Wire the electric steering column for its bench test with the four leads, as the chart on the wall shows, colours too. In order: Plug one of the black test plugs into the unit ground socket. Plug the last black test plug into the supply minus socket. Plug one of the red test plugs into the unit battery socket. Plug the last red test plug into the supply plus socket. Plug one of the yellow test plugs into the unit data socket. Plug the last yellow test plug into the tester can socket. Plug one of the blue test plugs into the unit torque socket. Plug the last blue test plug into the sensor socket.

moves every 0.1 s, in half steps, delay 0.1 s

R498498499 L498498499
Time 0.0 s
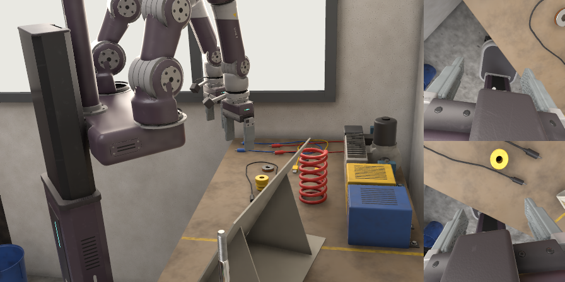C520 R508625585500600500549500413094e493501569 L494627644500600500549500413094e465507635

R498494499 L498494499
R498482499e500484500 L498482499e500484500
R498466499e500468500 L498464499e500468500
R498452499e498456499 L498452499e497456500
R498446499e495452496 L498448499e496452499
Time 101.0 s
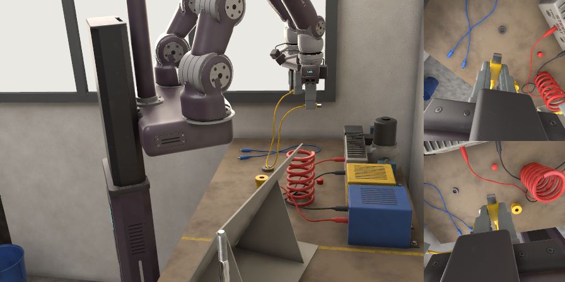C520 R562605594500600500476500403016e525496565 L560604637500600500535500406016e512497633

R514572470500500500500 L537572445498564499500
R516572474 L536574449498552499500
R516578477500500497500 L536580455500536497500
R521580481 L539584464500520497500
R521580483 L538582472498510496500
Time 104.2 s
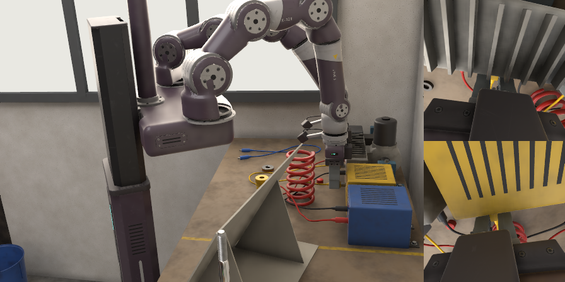C520 R573652562501600500477500403016e554528557 L582652595500600500476500403016e537542607

R528498494 L525498494
R530496491 L528498494
R523496493 L525498494
hold
hold
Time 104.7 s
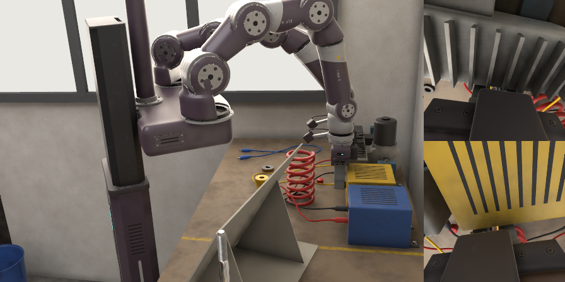C520 R576653562499600500477500403016e555529555 L585652595498600500477499403016e538547607

R510496497 L511498499
R504496498 L506498499
R501496498 L500498500
R497496500 L497498500
R496496499 L494498501
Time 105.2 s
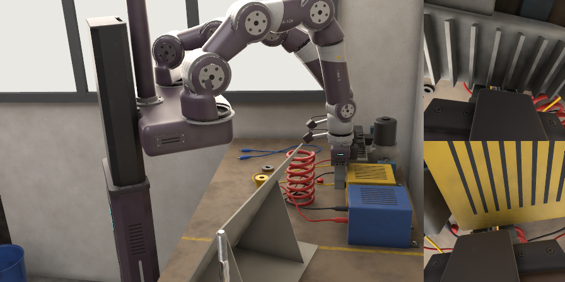C520 R576653562500600500477500403016e555529556 L585652595499600499477499403016e538545607

hold
hold
R496496499498502499522 L496498499500500500522
hold
R497496500500500500500
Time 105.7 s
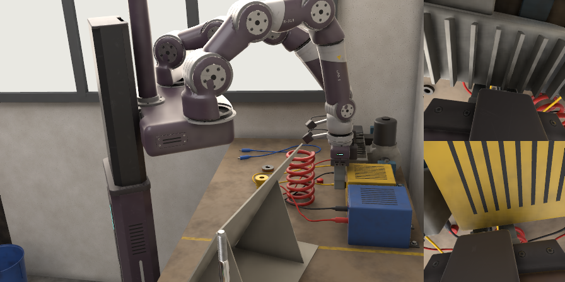C520 R576653562501600500476500403027e555528556 L585652595500600499477500403030e538544607

L499498502
hold
hold
L499492502
L496470502
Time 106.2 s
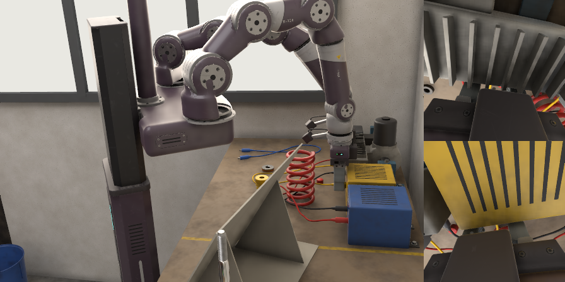C520 R576652562501600500476500403038e554528556 L585652595500600499477499403038e538544607

L490446503
L473432509500498500500
R497494500 L452430518502492501500
R497474500 L436450541502466501500
R493450502 L429474563500436500500
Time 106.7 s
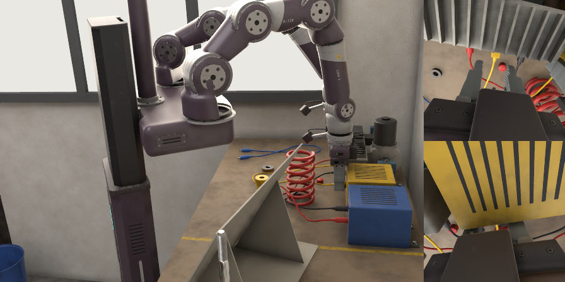C520 R576652562501600500477500403038e554528556 L579638596501600500479500402038e534529609

R475434508 L425490578499420502500
R463428521500494500500 L424496582500414503500
R470446553500470500500 L424498585500410503500
R489472584499446502500 L425498584500410503500
R500490602499426502500 L427498585502410501500
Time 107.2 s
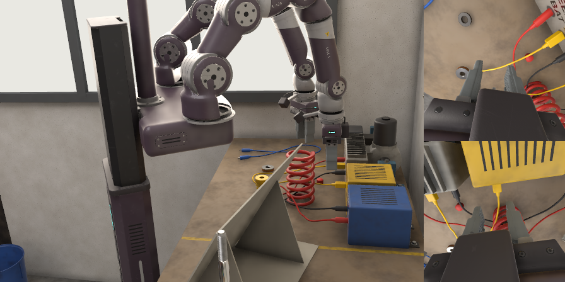C520 R570637567502600500486501401038e546514558 L561635616501600499549499413038e528516621

R498498606499412502500e493510535 L427498585502410501500e489478558
R483498594502406501500 L428498583502410501500
R469498583500402500500 L427498582502410501500
R461500574500402500500 L426498579502410501500
R458500569502402501500 L428498581502410501500
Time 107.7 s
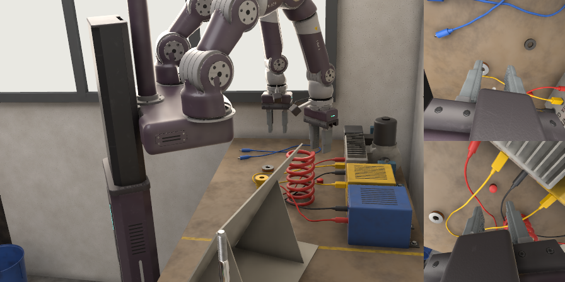C520 R568636593501600500562499421038e540517573 L542635640501600500598499479038e523510637

R456500567502402501500 L427500582502410501500
R455500569503402500500 L427498582500410500500
R453498568502402501500 L429496582500410500500
R449498567500402500500 L429498582500410500500
R446500567501402498500 L426500579500412500500
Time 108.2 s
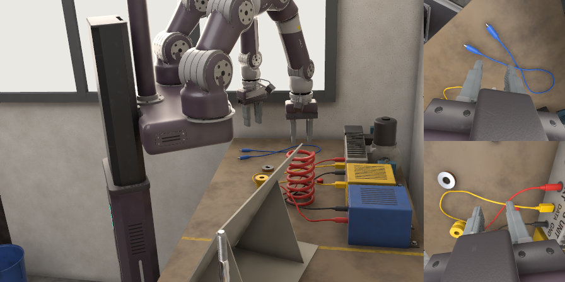C520 R556636612500600500600500502038e532518585 L523634663500600500580500560038e513508657

R445500566502402501500 L426502577500412500500
R445498566502404501500 L436504564502424501500e451504555
R441502568500402500500e463514542 L448504548502440501500e461506543
R435506568500404500500e461516546 L468504523502464501500e483504522
R428512568502410501500 Le495502509
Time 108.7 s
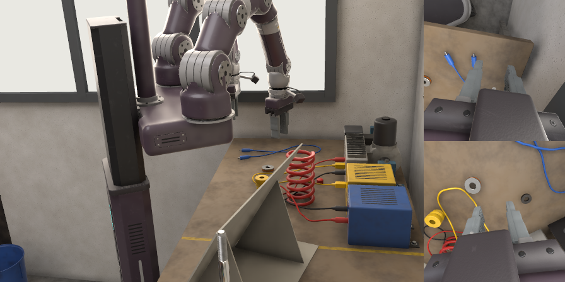C520 R542636630500600499558501582038e522522595 L507634682501600499520500598038e498508672

R422520566502418501500 L496500499
R420522562503430500500
R429520551503446500500
R444516538502458501500
R469510519502476501500
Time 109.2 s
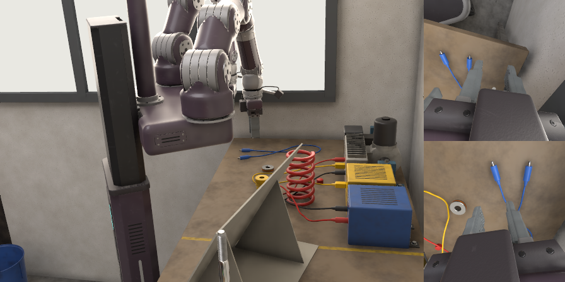C520 R522641648500600499491501600038e509529606 L505635684500600500515500599038e497509673

hold
R498500499
hold
hold
hold
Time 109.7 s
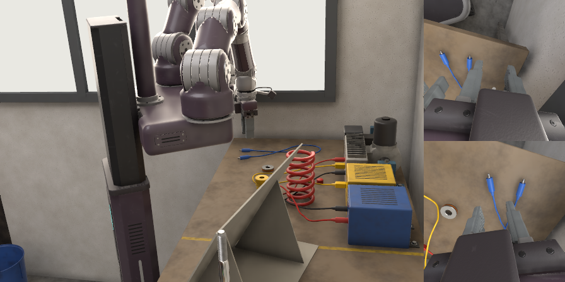C520 R518642651500600500480500598038e507531607 L505635683500600500515500599038e497509673

R498498496 L498498496
R499498494
hold
hold
hold
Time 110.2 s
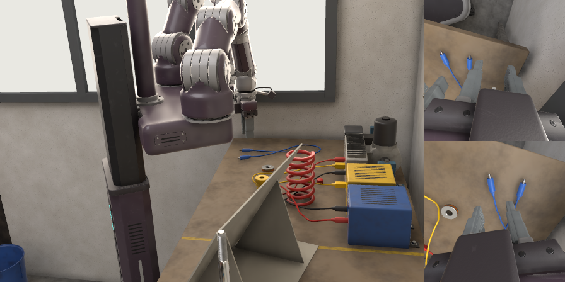C520 R518642650500600500480500598038e507531607 L505635683500600500515500599038e497509673

R494522495
R486546492
R485556490
R486554492
R489548494503502500500
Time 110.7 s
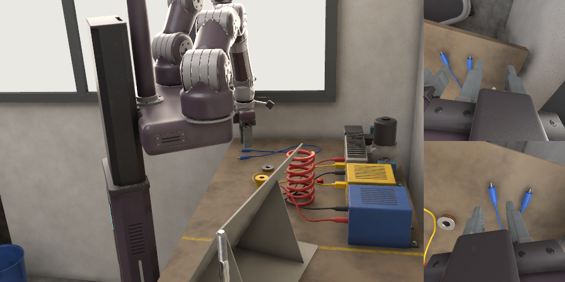C520 R516652649500600499480501598038e507537609 L505635683500600500515500599038e497509673

R494540495
R498534496
R500532497500500500500
R498518499
R498504499
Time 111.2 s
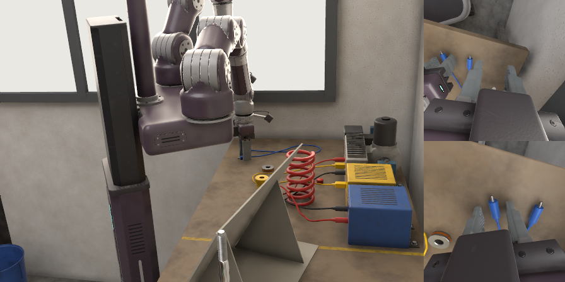C520 R515663648500600500481500598038e506546611 L505635683500600500515500599038e498509673

hold
hold
R500498497500500500462
hold
hold
hold
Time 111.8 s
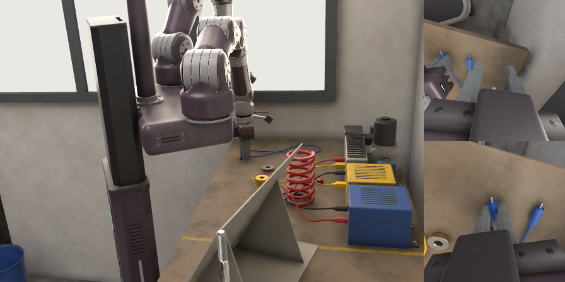C520 R515663648500600500481500598013e506547611 L505635683500600500515500599038e498509673

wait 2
R500470497 L511504483
R502440494 L523510468
R516430477e499466492 L532514457e545514485
R531432458e503474480 L537516450e553516478
R547440441 L543516450e551518469
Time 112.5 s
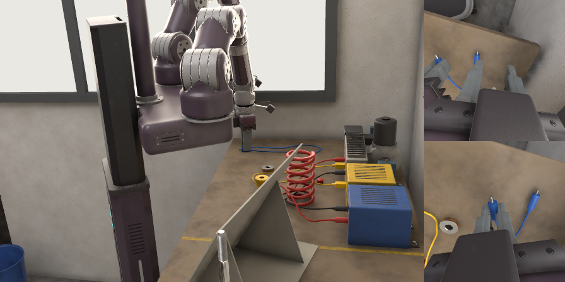C520 R517652646500600500481500598013e507538608 L511638676500600500515500599038e504510671

R557450428500498500500 L542516451
R550460435 L534512458
R538470449 L525508469
R520482472 L514504483
R506494489
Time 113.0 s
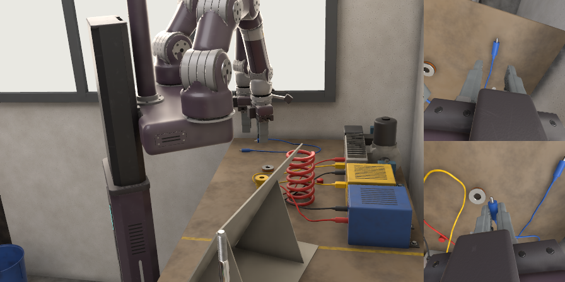C520 R530641631500600500480499598013e515525597 L520642665500600500515500599038e515515662

hold
hold
L496522499
L493546499
L492556501
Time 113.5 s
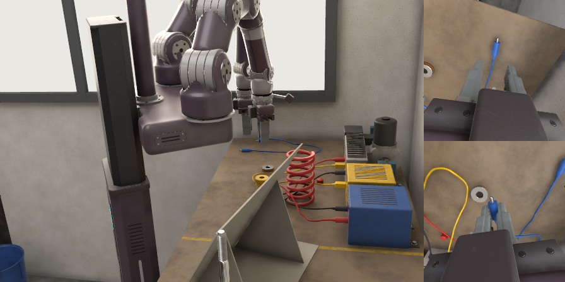C520 R530641630500600500480500598013e515524596 L520645665500600500515500599038e516517663

L493554502
L494548501
L494540498
L497534498
L498530499
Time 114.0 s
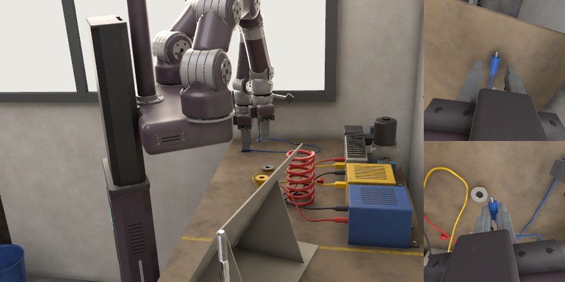C520 R530641630500600500480500598013e515524596 L518659666500600500515500599038e520531667

L498518499
hold
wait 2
L500498497
hold
L501498498
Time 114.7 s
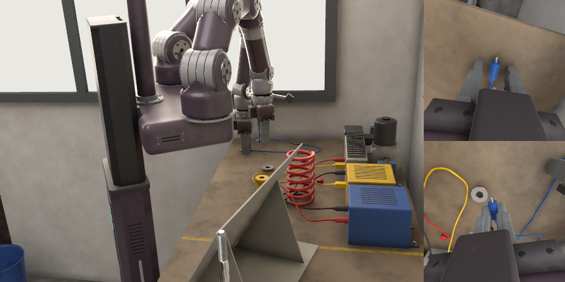C520 R530641630500600500480500598013e515524596 L518663666500600500515500599038e521536668

hold
L500498497
hold
hold
L498498499500500500462
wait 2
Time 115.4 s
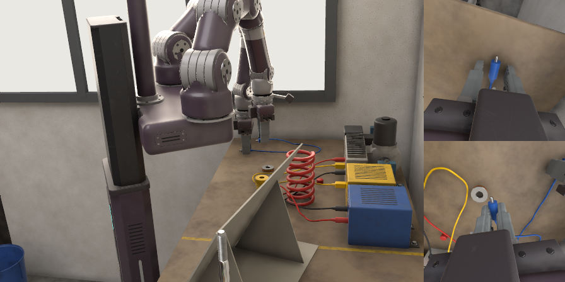C520 R530641630500600500480500598013e515524596 L519663666500600500515500599021e522536668

hold
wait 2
R500488497500502500500 L500480500
R500476497500504500500 L502458504
R503458500500506500500 L505432509
R506448499500508500500 L508414512500502500500
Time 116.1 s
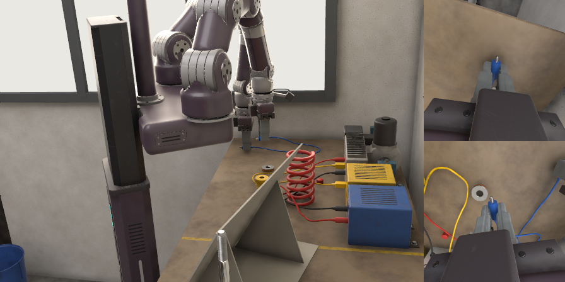C520 R530638630500600500482500598013e515522595 L519659667500600500515500599013e520532668

R509442502500508500500 L512406517
R512442504500508500500 L513406518499504502500
R513440506500510500500 L515406520499504502500
R513438506500512500500 L518402522500506500500
R516436505500520500500 L519400521502512501500
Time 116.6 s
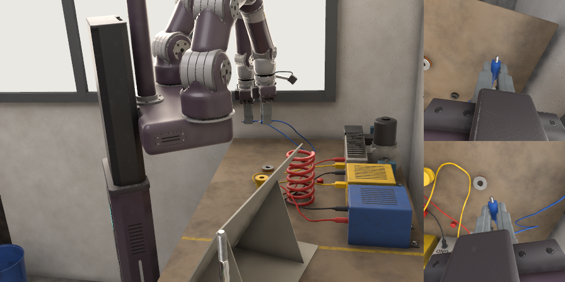C520 R533623632500600500490500599013e514513590 L522634672501600500517500598013e510509663

R520432503500530500500e500486490 L520400516500522503500e460434470
R525428497499544502500 L524400512499536502500
R529422495500560500500 L529398508499550502500
R532424492500570500500 L532406502500560500500
R533430493500574500500 L533412501500564500500
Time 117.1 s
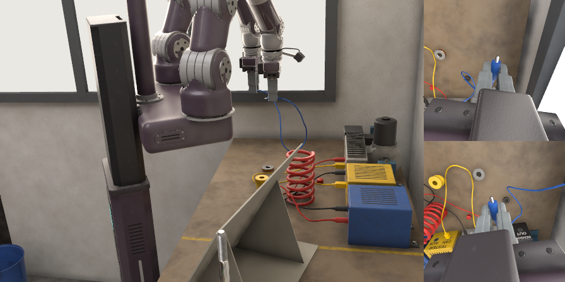C520 R540604633500600500525500597013e514505583 L529607676500600500543500590013e497491653

R532450492499578502500 L538436497499570502500
R532472489497584500500 L543464494499576502500
R531490487498588499500 L549486490498580499500
R530500485500590500500 L550498489498584499500
R527502486500592500500 L550502486498584499500
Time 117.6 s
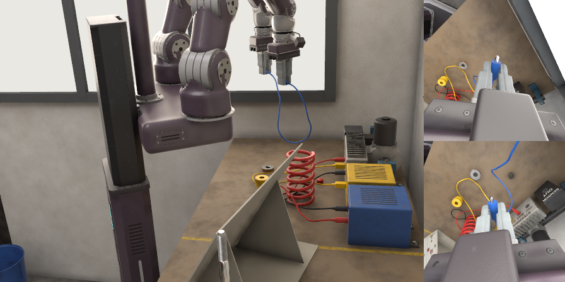C520 R549593630500600500586500552013e516501580 L539593675500600500590500543013e496488648

R527502486500592500500 L548502485500584500500
R527502486501592498500 L550502486500584497500
R528504484501590498500 L548502487500584497500
R527504486500590500500 L547504486500584497500
R524506489500592500500 L545506485500586500500
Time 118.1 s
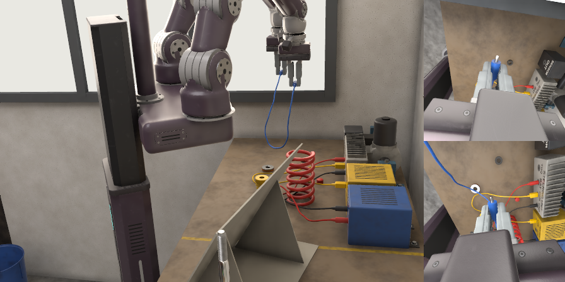C520 R557594627500600500595500468013e520503579 L553594672500600500593500464013e505493648

R517510491500592500500 L541508487500588500500
R513512493500592500500 L538512487498590499500
R509514495503590500500 L536514487500590497500
R505516497503586500500 L534516486501586498500
R504512495500570500500 L527512488501570498500
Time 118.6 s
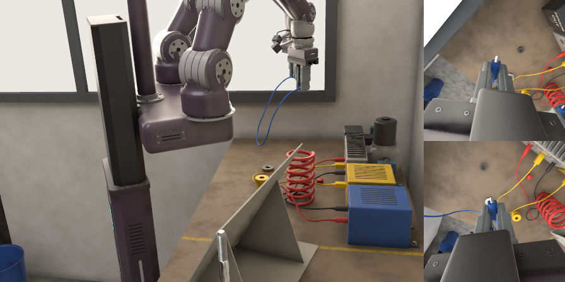C520 R562598625500600500537500407013e524505579 L565597669500600499536499407013e513499648

R502508497500550500500 L519508492500550500500
R500504497500528500500 L509502495500526500500
L500500497
hold
L497498498500500500500
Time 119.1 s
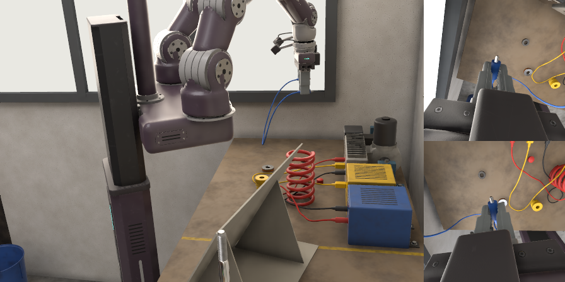C520 R563600625500600500497500400013e525506580 L570600667500600500498500400013e516502648

hold
hold
hold
hold
hold
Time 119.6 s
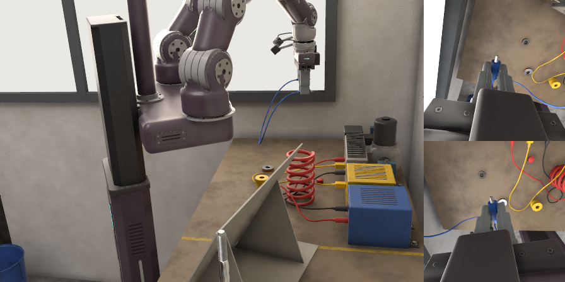C520 R563600625500600500498500400013e525506580 L570600667499600500497500400013e516502648

hold
hold
hold
R498498499500502500500
hold
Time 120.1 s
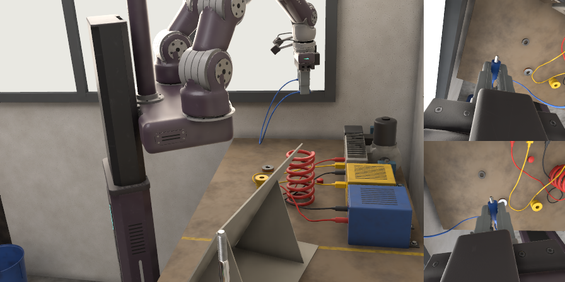C520 R563600625500600500498500400013e525506580 L570600667500600500498500400013e516502648

R501504496 L501504496500502500500
R505518491501504498500 L508518493500504500500
R512538484500508500500 L517538488501508498500
R522562479500512500500 L528560481501514498500
R530576475501516498500 L534576476500516500500
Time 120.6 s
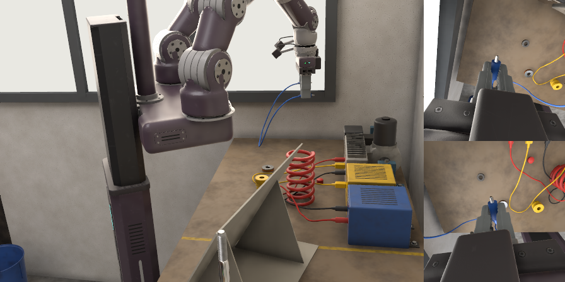C520 R564605624500600499494499400013e526508580 L571604666499600500494500400013e519506648

R531582474501516498500 L538584474498516499500
R529586470501514498500 L537588473500514497500
R529584467501510498500 L535586472501510496500
R527584466501508498500 L534586471501508496500
R529578467501508496500 L534582471500508497500
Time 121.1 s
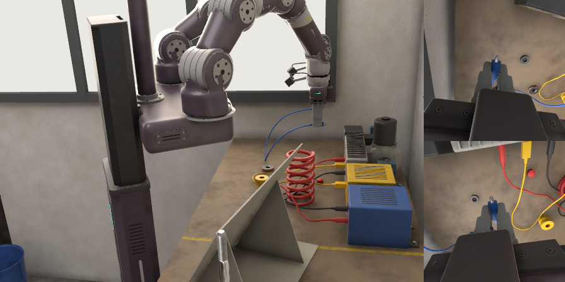C520 R572628616499600499481499402013e536522582 L582627660499600500481499402013e532524646

R525570469501506496500 L528574474
R517550478 L519554482500504497500
R508528486501502498500 L512532489
R502510494
hold
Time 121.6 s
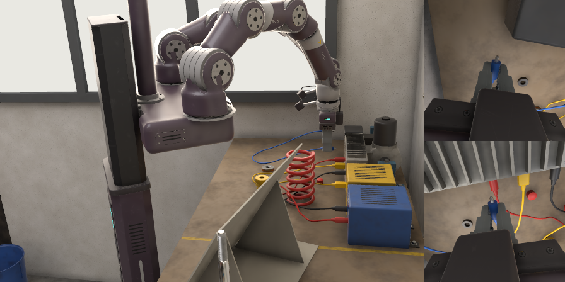C520 R578644610500600500477500403013e543533581 L589645654500600499476499403013e538540644

hold
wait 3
L497498500
hold
hold
hold
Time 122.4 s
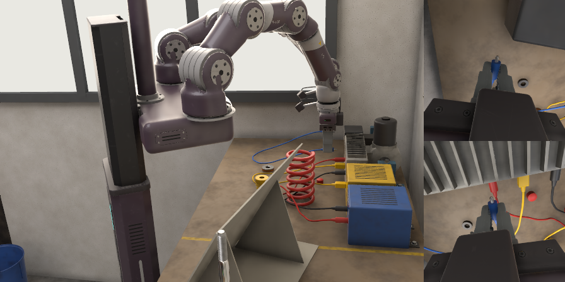C520 R578645610501600500476500403013e543534581 L589645654500600499476499403013e538541644

R509506517
R518514538
R520526542
R520532539500500500500
R518526525
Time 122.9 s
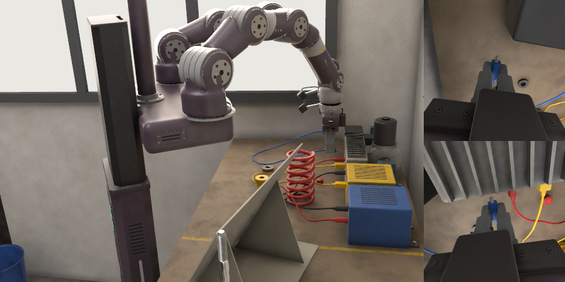C520 R582649617500600499476499403013e544541584 L589645654501600499476499403013e538541644

R514518511
R514510501
R517502495
R518498494
R518498494
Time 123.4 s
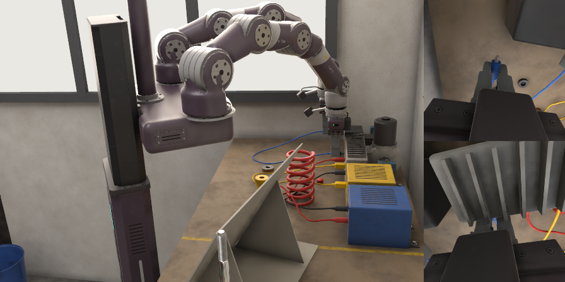C520 R587653620500600500476500403013e547549586 L589645654501600499476499403013e538540644

R521498493
R525500492
R523500493
hold
hold
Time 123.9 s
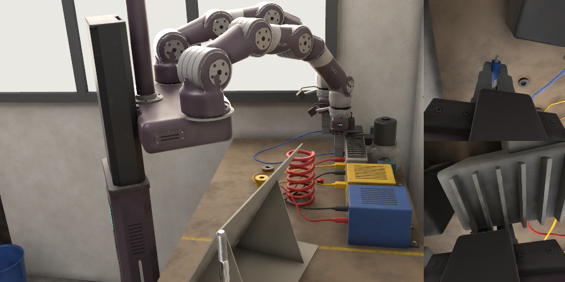C520 R589652619499600499477499403013e548552585 L588645655501600499477499403013e538541644

hold
R511500496
R505500497
R501500498
R497500498
R497500498
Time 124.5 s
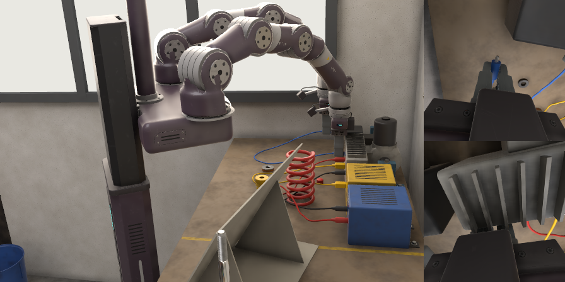C520 R589652619500600500476500403013e548551585 L589645654500600499476499403013e538541644

R497498498500500500500
hold
hold
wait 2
R494498498
hold
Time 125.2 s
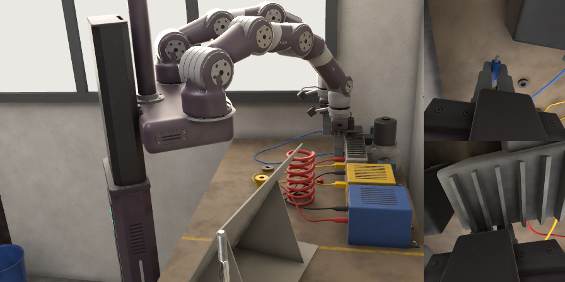C520 R589653619500600500477500403013e548550585 L589645654500600499476499403013e538540644

hold
R493498499500500500526
hold
R496498499
hold
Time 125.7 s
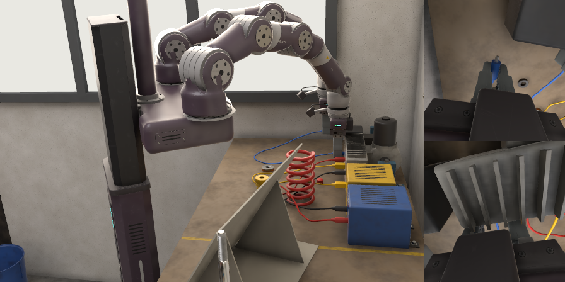C520 R589653619501600500477500403039e547550585 L589645654501600499476499403013e538540644

hold
hold
R498486499
R497468498
R487448500
